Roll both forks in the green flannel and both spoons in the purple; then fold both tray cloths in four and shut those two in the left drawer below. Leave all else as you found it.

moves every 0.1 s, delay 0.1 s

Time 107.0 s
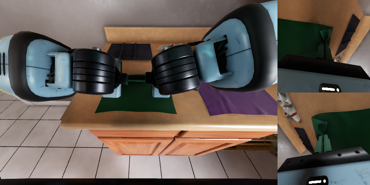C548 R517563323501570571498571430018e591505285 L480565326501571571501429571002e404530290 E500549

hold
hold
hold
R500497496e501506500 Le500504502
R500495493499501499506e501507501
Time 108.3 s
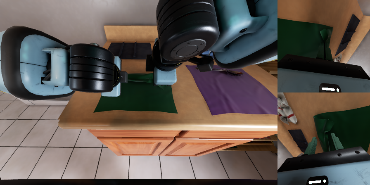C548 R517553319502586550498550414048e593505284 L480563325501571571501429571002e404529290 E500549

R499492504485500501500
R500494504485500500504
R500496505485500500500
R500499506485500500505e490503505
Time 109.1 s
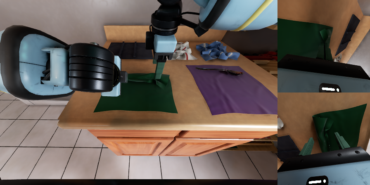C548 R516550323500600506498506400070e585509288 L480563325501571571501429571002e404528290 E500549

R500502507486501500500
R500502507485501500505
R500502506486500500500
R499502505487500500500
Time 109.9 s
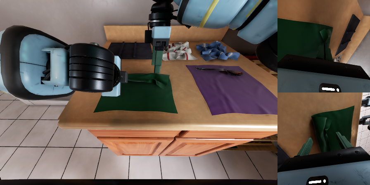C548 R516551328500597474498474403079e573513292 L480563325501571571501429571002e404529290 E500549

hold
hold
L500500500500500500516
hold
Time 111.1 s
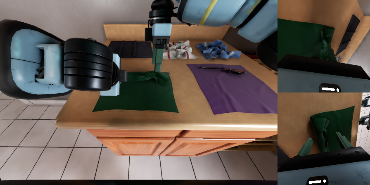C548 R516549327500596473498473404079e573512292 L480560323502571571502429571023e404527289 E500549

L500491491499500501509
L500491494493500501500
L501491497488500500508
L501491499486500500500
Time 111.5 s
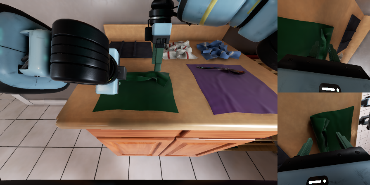C548 R516549327500596473498474404079e573512292 L480556320502577564502436577040e404524289 E500549

L501490501485500501508
L500490503484500501500e505487499
L500491503485499501507e505480497
L501491503485499500500e507486499
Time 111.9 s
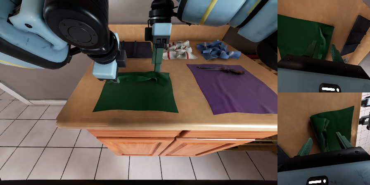C548 R516549327500596473498473404079e573512292 L480552321501589545502455589055e406519289 E500549

L501493504485500500505e508493501
L500496505485500501500e509492501
L500499506485500501505e509492501
L501500507485500500500e510495502
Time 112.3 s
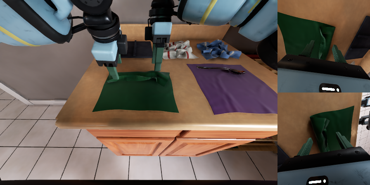C548 R516549327500596474498474404079e573512292 L481549323501597524503476597065e410515289 E500549

L500502507485500500504e511501504
L500502507485500501500e515497504
L500503507485500501505e514494502
L501502507485500501500e517493502
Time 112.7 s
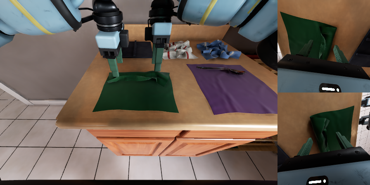C548 R516549327500596474498474404079e573512292 L481551327500600501503499600074e416514290 E500549

L501501507486499501504e518494502
L500500506486499500500e518497503
L500500505487500500500e518499503
L500501505490500500500e517498503
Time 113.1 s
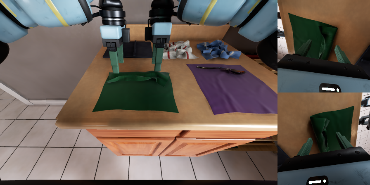C548 R516549327500596473498473404079e573512292 L481551329500598480503520598078e424512292 E500549

L501501504494500501500e513497501
L500500502
L500500501499500500500
hold
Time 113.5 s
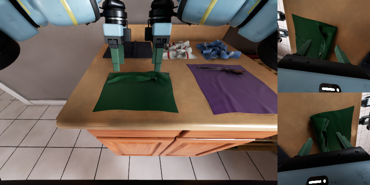C548 R516549327500596474498474404079e573512292 L481551330499596474503526596078e428512292 E500549

hold
R500504500502500500497 L500504501502500500497
R499508501504500500487 L500508502504500500488
R499512501506500501500 L500512503506500500500
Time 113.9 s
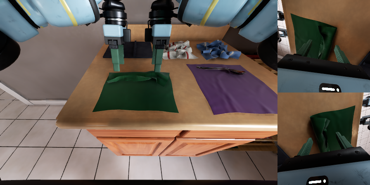C548 R516551327500597476498476403066e574513292 L481553331500597476503524597066e427512292 E500549

R499514501507500501500 L500514503507500500500
R500514500505500500500 L500514502505500500500
R500513499 L500513500
R500512498 L500513499
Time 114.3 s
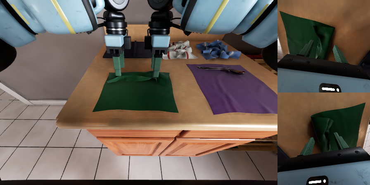C548 R516557327500599483498483401066e578515292 L481559332500599483503517599066e423514292 E500549

R500511499 L500511499
R500508499 L500508499
R500506499 L500506499
hold
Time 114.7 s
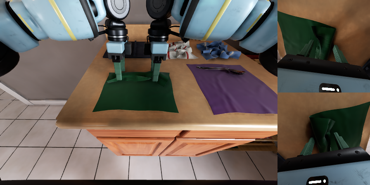C548 R516561327500599483498483401066e579517292 L481563331499599483503517599066e422516293 E500549

hold
hold
R500500502500500500495 L500500503500500500495
R500501504 L500501505
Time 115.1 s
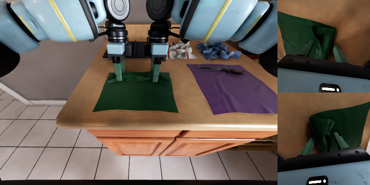C548 R516561327500599483498483401061e579517292 L481563332500599483502517599062e423517293 E500549

R500502505499500500495 L500501506500500500495e504498500
R500501505 L500501506
R500501505500500500495 L500500506500499500495
R500501505 L500501506
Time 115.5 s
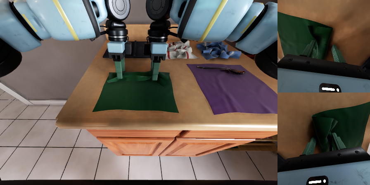C548 R516561329500598482498482402051e577517293 L481563334500599483502517599052e424516293 E500549

R500501505500500500495e496497500 L500501506500500500495
R500501505 L500501506
R500500503500500500495 L500501504500500500495
L500500501
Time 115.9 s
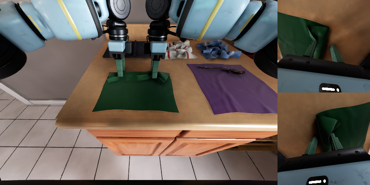C548 R516561331500598482498482402041e576516293 L481563336500599483502517598042e426517293 E500549

R500500500500500500495 L500500500500500500495
hold
R500500500500500500495 L500500500500500500495
hold
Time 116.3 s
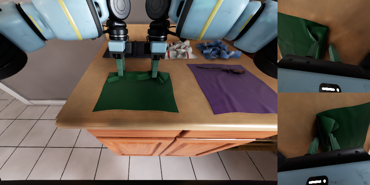C548 R516561331500598482498482402031e576516293 L481563336499599483502517598032e426517293 E500549

R500500500500500500495 L500500500500500500495
hold
R500500500500500500495 L500500500500500500495
hold
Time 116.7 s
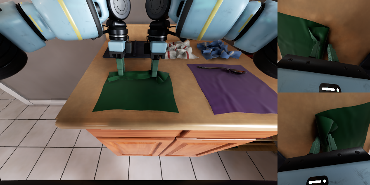C548 R516561331500598482498482402021e576516293 L481563336499598483502517598022e426517293 E500549

R500500500500500500495 L500500500500500500495
hold
R500500500500500500495 L500500500500500500495
hold
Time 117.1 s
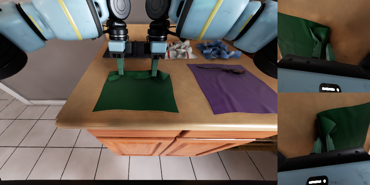C548 R516561331500598482498482402013e576516293 L481563336499598483502517598013e426517293 E500549

R500500499500500500496 L500500500500500500496
hold
R500500499500499500497 L500500500500500500497
R500500500500499500497
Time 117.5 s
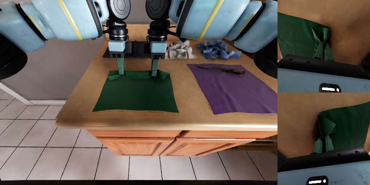C548 R516561331500599483497483401012e576516292 L481563336499598483502517598008e426517293 E500549

R499500498499499500497
R499500497499499500505
hold
hold
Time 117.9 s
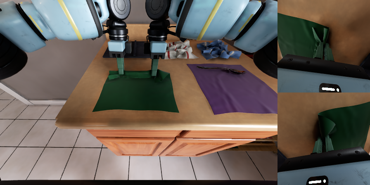C548 R516561331500599483497483401012e576516293 L480563336499598482503518598008e426517293 E500549

hold
hold
hold
hold
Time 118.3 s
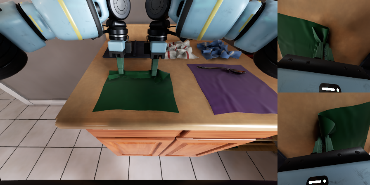C548 R516561331500599483497483401012e576516292 L480563336499598482503518598007e426517293 E500549

R499500498499499501505
hold
hold
hold
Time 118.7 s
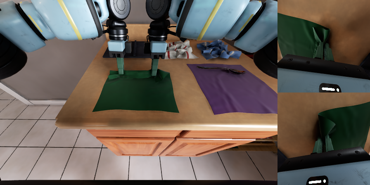C548 R516561331500599483497483401012e576516292 L480563336499598482502518598007e426517293 E500549

hold
hold
R499500498 L501500500
hold
hold
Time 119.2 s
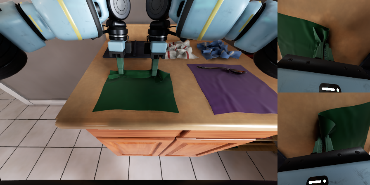C548 R516561331500599483497483402012e576516292 L480563336499598483502517598007e426517293 E500549

hold
hold
R500500498499500500500
R500500499
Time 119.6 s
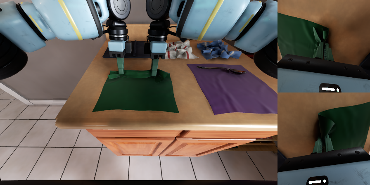C548 R516561331499599483498483402011e576516292 L481563336499598483502517598007e426517293 E500549

hold
hold
hold
hold
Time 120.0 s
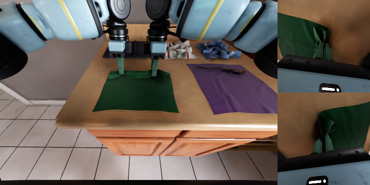C548 R516561331500599483498483402012e576517293 L481563336499598483502517598006e426517293 E500549

hold
hold
hold
hold
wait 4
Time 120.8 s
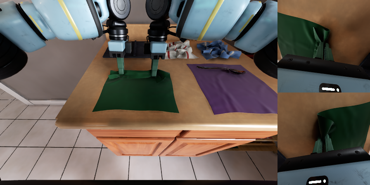C548 R516561331500599483498483401012e576516293 L480563336499598483502517598006e426517293 E500549

hold
hold
hold
hold
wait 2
